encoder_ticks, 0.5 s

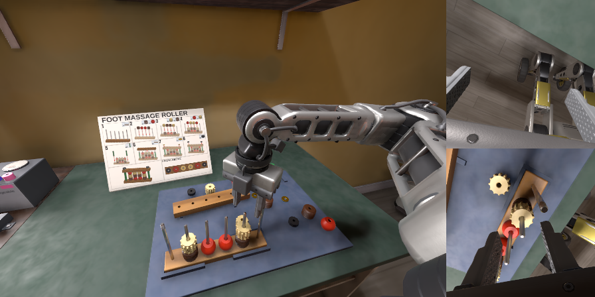R joints 98 63 -89 132 -82 94 -46, 321 -218 908, 1 0 -100, -91 -42 0, 46. L joints 109 74 -76 129 -64 111 -119, 289 281 1016, 0 0 -100, 0 -100 0, 110. Torso joints 320. Base. Camera 119 -43 1217, 76 -41 -51, -48 -88 0
3163,2769,1038,3554,1115,3114,1530,46,3292,2889,1187,3514,1322,3315,691,110,320,0,0,2048

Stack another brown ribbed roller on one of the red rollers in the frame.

3138,2871,1049,3436,1086,3136,1310,46,3292,2889,1187,3514,1322,3315,690,110,320,0,0,2048
